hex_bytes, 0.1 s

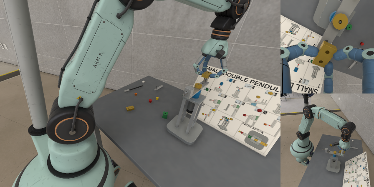R 289 236 511, -3 100 -1, -69 -2 72, 26, tips 0 -26 133, 15 12 130, -14 12 131. Base. Camera 529, 2 56 83, 100 -4 0

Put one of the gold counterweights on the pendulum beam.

7FE7FF812800800800EB8800800800800800800800800800800800800
